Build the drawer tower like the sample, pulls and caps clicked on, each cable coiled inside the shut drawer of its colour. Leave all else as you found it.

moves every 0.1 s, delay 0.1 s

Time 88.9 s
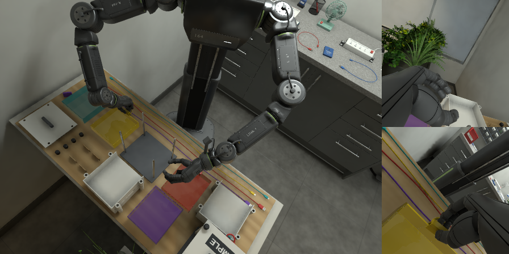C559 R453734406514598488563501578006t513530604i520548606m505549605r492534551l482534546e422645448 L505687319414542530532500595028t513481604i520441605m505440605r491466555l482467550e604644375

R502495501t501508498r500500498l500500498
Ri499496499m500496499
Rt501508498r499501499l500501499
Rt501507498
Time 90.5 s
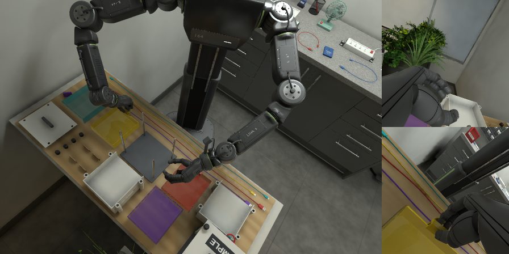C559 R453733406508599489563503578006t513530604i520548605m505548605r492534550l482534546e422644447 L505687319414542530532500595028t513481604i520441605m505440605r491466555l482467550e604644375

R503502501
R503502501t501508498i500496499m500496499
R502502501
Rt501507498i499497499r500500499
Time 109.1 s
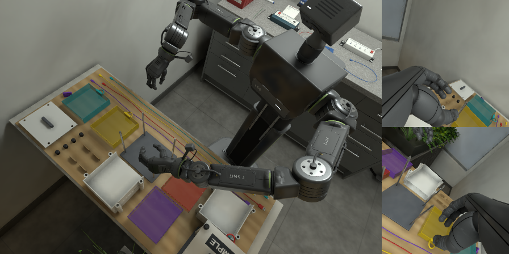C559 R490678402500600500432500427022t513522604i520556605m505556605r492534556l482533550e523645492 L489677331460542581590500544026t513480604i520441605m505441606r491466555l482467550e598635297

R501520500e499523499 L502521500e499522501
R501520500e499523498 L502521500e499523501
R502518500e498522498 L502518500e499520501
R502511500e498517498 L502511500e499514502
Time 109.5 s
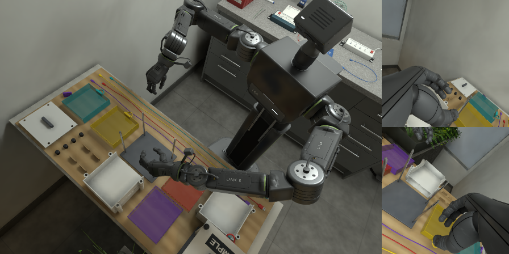C559 R490686402500600500432500427022t513522604i520556605m505556605r492534556l482533550e523653492 L489685331460542581590500544026t513480604i520441605m505441606r491466555l482467550e598643297

L502504500
hold
hold
hold
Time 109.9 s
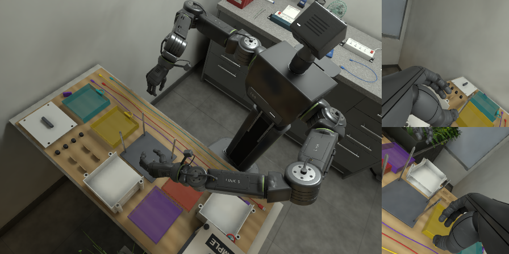C559 R490688402500600500432500427022t513522604i520556605m505556605r492534556l482533550e523657492 L489686331460542581590500544026t513480604i520441605m505441606r491466555l482467550e598646298

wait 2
Lt500504501i500495501m500498500r500501501
Lt500513502i500484502m500489501r500501513l501502506
Lt500523500i499478501m499480501r499490534l501499524
Lt500525498i498479499m498476500r497459545l497477539
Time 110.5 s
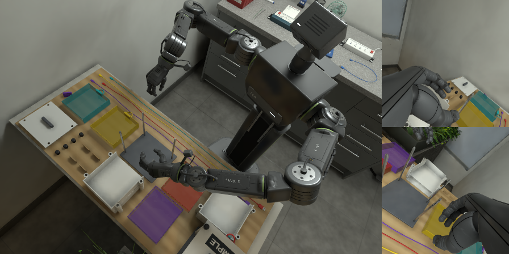C559 R490688402500600500432500427022t513522604i520556605m505556605r492534556l482533550e523657492 L489687331460542581590500544036t513485605i520435607m505438606r492467559l482468551e598646298

Lt500519497i498485497m498480498r498447532l493453532
Lt500510498i499491497m499488498r499455512l493452513
Lr501481500l496467497
Li500497499r500491498l500486495
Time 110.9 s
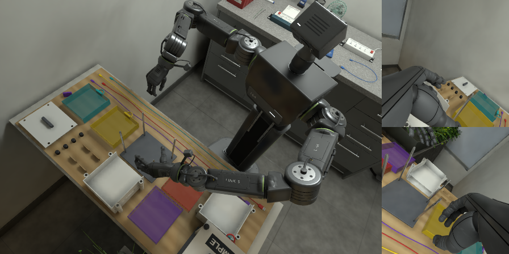C559 R490688402500600500432500427022t513522604i520556605m505556605r492534556l482533550e523657492 L489687331460542581590500544081t513510603i518414605m503412605r489419604l477428592e598646298

L503499499t500497501i500502500m500504500r500501499l501511502
L508500496498502500500t500492501i500508500m500510500r500507499l502508503
L516500492495505499500t500489501i500511500m500513500r500512500
L529501485490510498500t500488500m500512500r500512500l500504501
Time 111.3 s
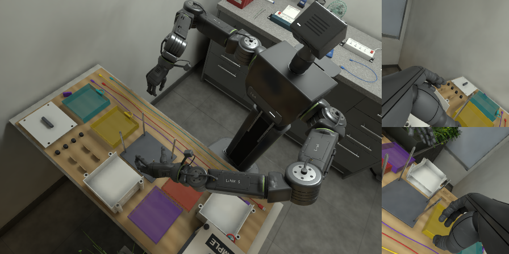C559 R490688402500600500432500427022t513522604i520556605m505556605r492534556l482533550e523657492 L490687331461544581590500543074t513505605i518420606m503418605r490418602l477425591e599645297

L541502479486515497500t500489500i500508499m500512500r500512500l500510501
L553503472481519497500t500488500i500511500m500512500r500512500l500514501
L561503467478522498500t500487500i500512500m500512500r500512500l500507500
L566504465476524499500t500489500i500512500m500510500r500507500l500505500
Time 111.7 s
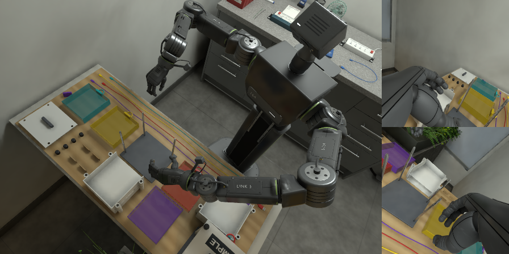C559 R490688402500600500432500427022t513522604i520556605m505556605r492534556l482533550e523657492 L502688325474556579596503529050t513493605i518430605m503431605r490431602l477434592e605638295

L567504465476524500500t500491500i500505500m500505500r500505500l500503500
L568505466476524502500t500497500i500504500m500503500r500503500e544492484
L568505467477524504500t500501500i500501500m500501500e551505480
L568505466477524506500t501493498i500506499m500503499e557516479
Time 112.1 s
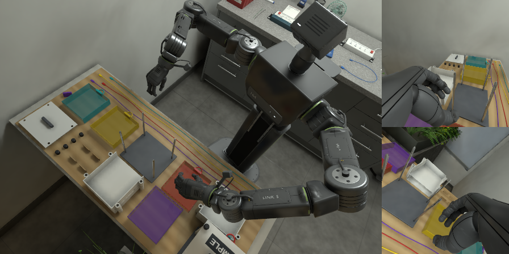C559 R490688402500600500432500427022t513522604i520556605m505556605r492534556l482533550e523657492 L525690312494577564600508500029t513481605i518440605m503440605r490439602l477439592e619631290

L569506465477523507500t500498500i500501500m500501500e560522482
L568508466478522509500t500493499i500503500m500501500e562527486
R501499500 L567511467479521510500t499502501i500498501m500499501e561528491
L565518469481521511500i500498500e557533495
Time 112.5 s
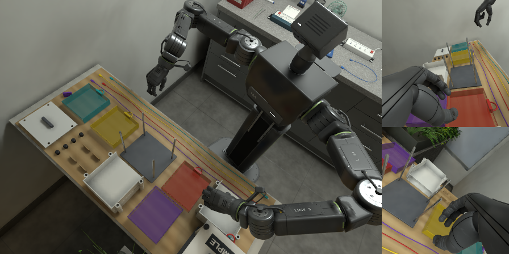C559 R490688402500600500432500427022t513522604i520556605m505556605r492534556l482533550e523657492 L549693300501591541595513471023t513478604i518443605m503442605r490441602l477439592e641637284

L561526470483519511500i500498500
L556535473485517511500t500501500
L550540476487515511500
L540537481490512509500
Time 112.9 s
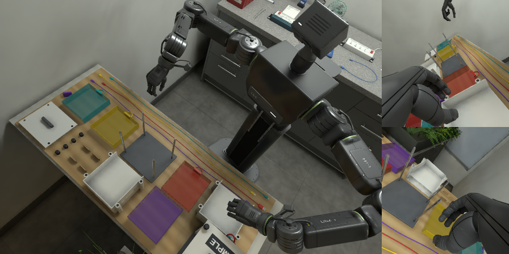C559 R490688402500600500432500427022t513522604i520556605m505556605r492534556l482533550e523656492 L572703288493598519582516445026t512480605i518442605m503441606r490441602l477439592e665650284

L530529487493509506500
L518517493496505503500
L509508497498503502500
L503502499
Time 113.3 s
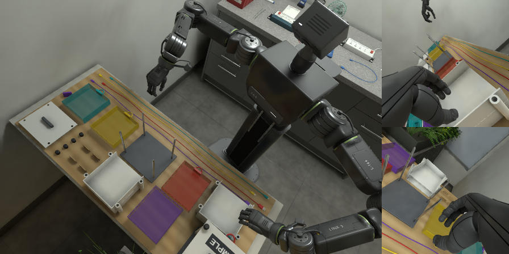C559 R490688402500600500432500427022t513522604i520556605m505556605r492534556l482533550e523656492 L582712283487598512575518436026t512480605i518442605m503441606r490441602l477439592e670654285

hold
hold
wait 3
L500500502
L499500502
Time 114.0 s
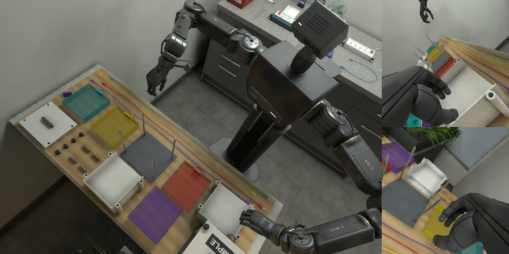C559 R490688402500600500432500427022t513522604i520556605m505556605r492534556l482533550e523656492 L582713283487598512574518435026t512480604i518442605m503441606r490441602l477439592e670654285

hold
L500499501
hold
hold
L501503501
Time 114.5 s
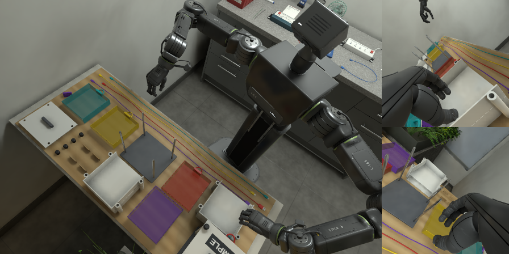C559 R490688402500600500432500427022t513522604i520556605m505556605r492534556l482533550e523656492 L582713283487598512574518435026t512480605i518442605m503441606r490441602l477439592e670654285

L501508501
L501516501
L501523501
L501530501
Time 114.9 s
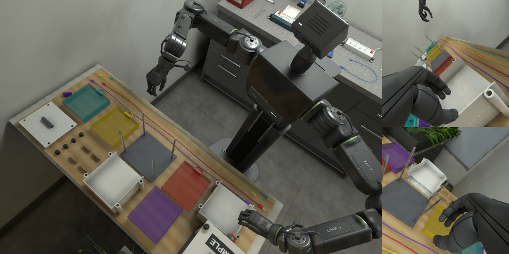C559 R490688402500600500432500427022t513522604i520556605m505556605r492534556l482533550e523656492 L582718283487598512574518435026t512480605i518442605m503441606r490441602l477439592e668655285

L501533501
L501531500
L501526501
L501518501
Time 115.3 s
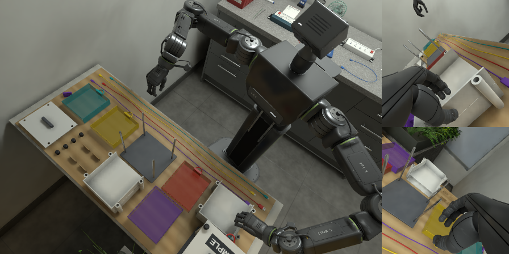C559 R490688402500600500432500427022t513522604i520556605m505556605r492534556l482533550e523656492 L582728283487598512574518435026t512480604i518442605m503441606r490441602l477439592e666657284

L500511501
hold
hold
hold
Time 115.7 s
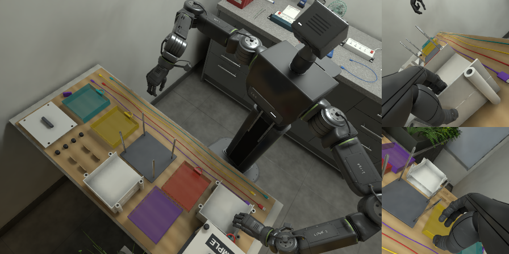C559 R490688402500600500432500427022t513522604i520556605m505556605r492534556l482533550e523656492 L582732283487598512574518435026t512480605i518442605m503441606r490441602l477439592e664659283

hold
Lt500495500i500505500m500506500r500505500l500505500
hold
Lt500495500i500505500m500506500r500505500l500505500
Lt500496500i500505500m500506500r500505500l500505500
Lt500496500i500505500m500506500r500505500l500506500
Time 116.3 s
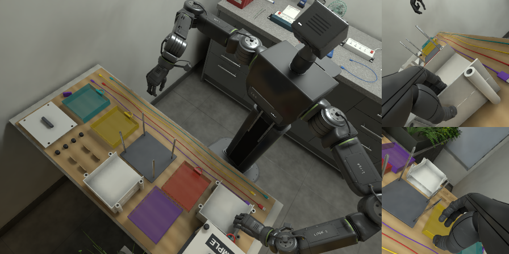C559 R490688402500600500432500427022t513522604i520556605m505556605r492534556l482533550e523656492 L582732283487598512574518435014t512474605i518447605m503448606r490447602l476446592e664659283

Lt500496500i500506500m500506500r500505500l500506500
Lt500495500i500506500m500506500r500505500l500506500
Lt500495500i500506500m500506500r500505500l501506500
Lt500495500i500506500r500505500l501505500
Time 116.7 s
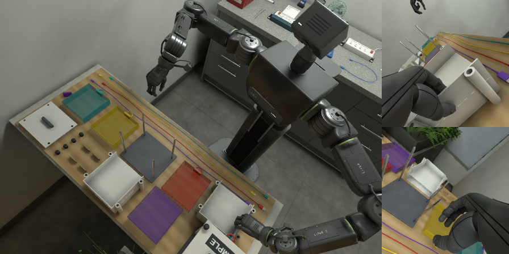C559 R490688402500600500432500427022t513522604i520556605m505556605r492534556l482533550e523656492 L582732283487598512574518435003t513470605i518453606m503455606r490452602l476452592e664659283

Lt500497500m500502499r500506500
Lt502486494i499508496m500505497r500507500l500505500
Lt504472486i499514493m501508495
Lt506463477i498518489m501510494r501506497
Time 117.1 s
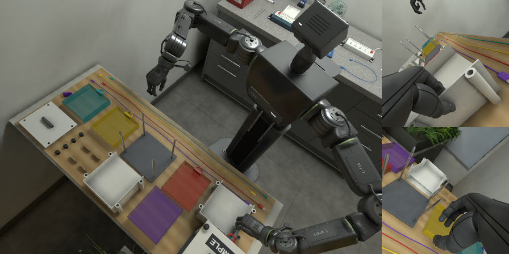C559 R490688402500600500432500427022t513522604i520556605m505556605r492534556l482533550e523656492 L582732283487598512574518435000t513469605i517457606m503458605r489458603l476458592e664659283

Li500517490m501508495r501506497l501503499
L501499501500500500500t505463477i501519489m500510495
L501499501t503466479i499522489r501504498
Lm499511494
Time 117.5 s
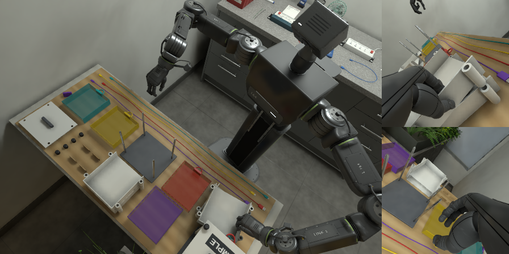C559 R490688402500600500432500427022t513522604i520556605m505556605r492534556l482533550e523656492 L582732283487598511574517435000t515466604i517456606m505458605r489461602l477461592e664659283

hold
hold
L501499500501501501500
L501498500502503502500
L501496501503505503500
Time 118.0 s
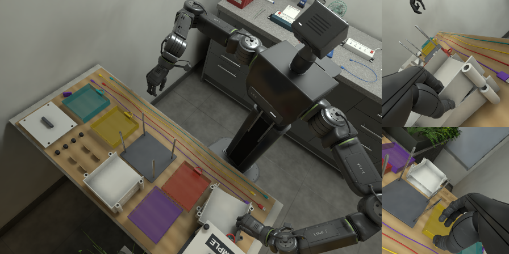C559 R490688402500600500432500427022t513522604i520556605m505556605r492534556l482533550e523656492 L582732283486598512573518434000t514466604i517456606m504458605r489461602l477461592e664659283

L502493501504506504500
L502488502505507504500t502466479i498523488m500510495
L503482503505508505500
L502473504505508505500
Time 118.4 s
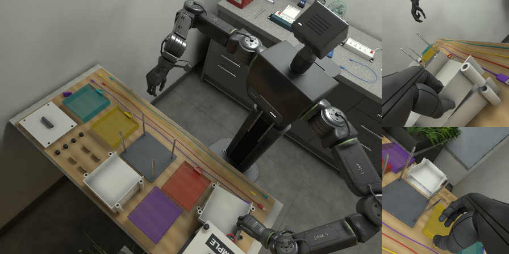C559 R490688402500600500432500427022t513522604i520556605m505556605r492534556l482533550e523656492 L582730283483597518567525430000t515466604i518456606m506458605r490461602l477461591e663659283

L501464504504506504500
L499454505503504502500
L498447506t500466479m497511493e508486503
L495440507501501501500e507484503
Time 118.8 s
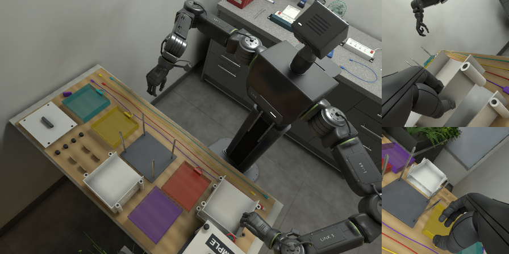C559 R490688402500600500432500427022t513522604i520556605m505556605r492534556l482533550e523656492 L582719285481595523561530427000t515466604i518456606m507458606r490461602l477461591e665658284

L493437508
L487440511
L482446515m499510495
L474456520
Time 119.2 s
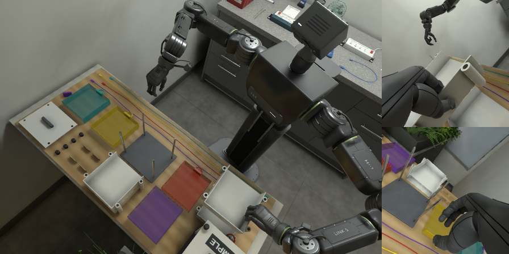C559 R490688402500600500432500427022t513522604i520556605m505556605r492534556l482533550e523657492 L579698287481595524561531426000t515466604i518456606m505459605r490461602l477461591e668652285

L467466525501501501500
L459477531m497511493
L453486535501500502500e459486495
L448494539501500502500e455485497
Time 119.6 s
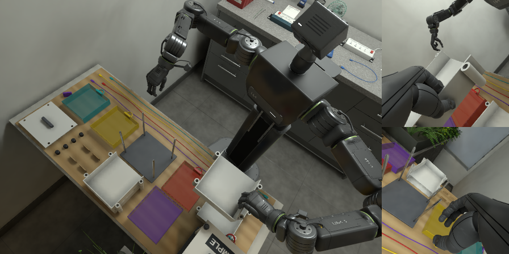C559 R490688402500600500432500427022t513522604i520556605m505556605r492534556l482533550e522657492 L568685295481595524560531426000t515466604i518456606m507458606r490461602l477461591e660647283

L445498541501500502500
L444501542501500502500m500510495
L444501542502500502500
L444501542t500466479m501509495
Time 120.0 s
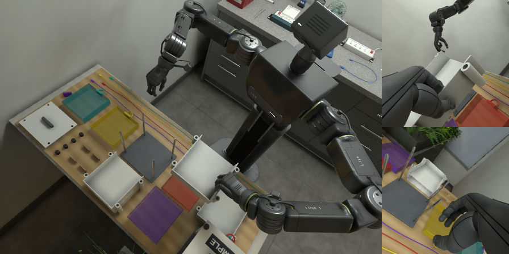C559 R490688402500600500432500427022t513522604i520556605m505556605r492534556l482533550e523657492 L549684308480595525559532426000t515466604i518456606m503459605r490461602l477461591e642642282

L444502542501500503500m502507496
L444502542501500503500
L444502541
L445502540501500502500t499466480
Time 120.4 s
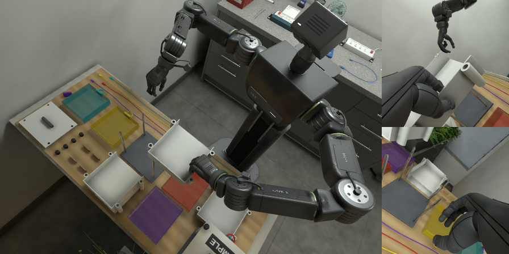C559 R490688402500600500432500427022t513522604i520556605m505556605r492534556l482533550e523656492 L528684323479594526558534426000t514466604i518456606m502459605r490461602l477461591e622641286

L448503538
L454503534501500503500
L462503529
L471502522
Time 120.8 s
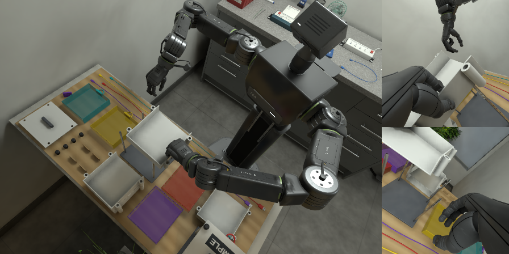C559 R490688402500600500432500427022t513522604i520556605m505556605r492534556l482533550e523656492 L509685336479594527557535426000t514466604i518456606m502459605r490461602l477461591e603643295

L480502515
L488502509t498466479i497523487m503508495
hold
hold
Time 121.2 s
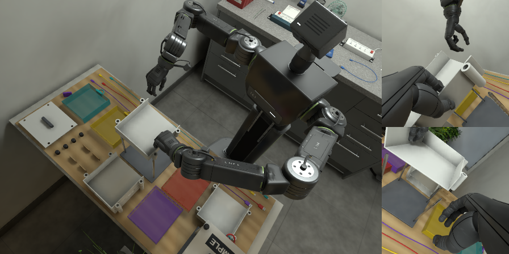C559 R490688402500600500432500427022t513522604i520556605m505556605r492534556l482533550e523656492 L500686343478593528557536426000t514466604i518456606m503459606r490461602l477461591e594644301

hold
Lm497510494l501501500
hold
hold
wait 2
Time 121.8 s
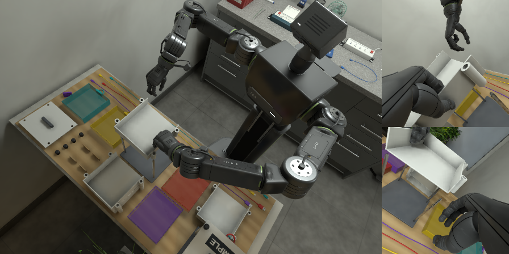C559 R490688402500600500432500427022t513522604i520556605m505556605r492534556l482533550e523656492 L499687343477593528557536426000t514466604i518456606m507459606r490461602l478461592e594645301

L503499499
Lt497466479i497523488l502501499
hold
hold
L502500499
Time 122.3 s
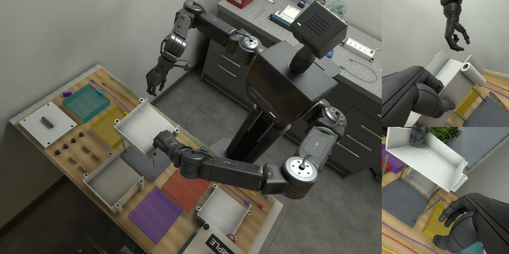C559 R490688402500600500432500427022t513522604i520556605m505556605r492534556l482533550e523656492 L500687343477593528557536426000t514466604i518456606m507459606r490461602l479461591e594645301

L502503499498500501500
L502507499497501500500
L502510499495501500500m498511493
L502512500495501500500
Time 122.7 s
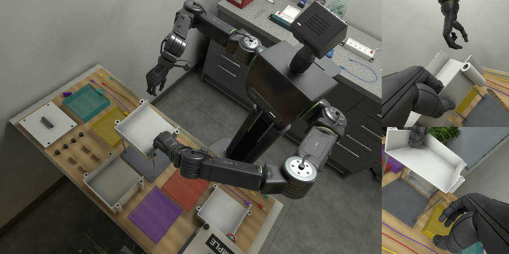C559 R490688402500600500432500427022t513522604i520556605m505556605r492534556l482533550e523656492 L500689342478594525557533425000t514466604i518456606m506459606r490461602l479461591e593645302

L502512500496501500500m499510494
L503511500497501500500m501508496
L502510499498500499500i497524487m502506497l500500499
L502508500498500499500
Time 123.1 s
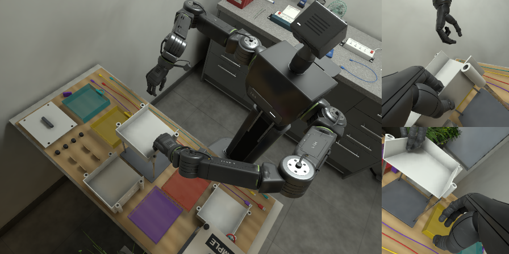C559 R490688402500600500432500427022t513522604i520556605m505556605r492534556l482533550e523656492 L500694342479595521556529423000t513466604i518456606m503459606r490461602l478461591e592646302

L501507500498500498500m501508496
L501505500498500498500
L501503500498500498500m500509495l500499500
L501501500498500498500
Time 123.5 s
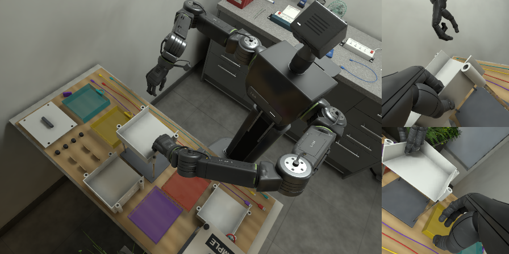C559 R490688402500600500432500427022t513522604i520556605m505556605r492534556l482533550e523656492 L499696343481596518557526422000t514466604i518456606m504458606r490461602l478461591e591646303

hold
Lm502507496r501504498
hold
hold
L502503500
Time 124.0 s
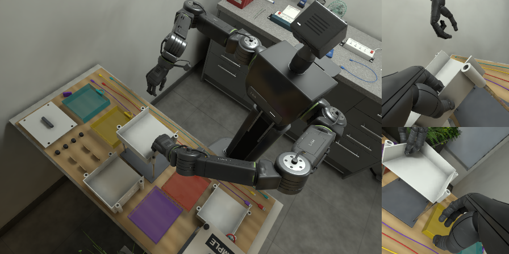C559 R490688402500600500432500427022t513522604i520556605m505556605r492534556l482533550e523656492 L499696342483597517558524422000t513466604i518456606m502459606r489461602l478460591e590645304

L502508500
L502517500
L502525500
L502534500500500500500
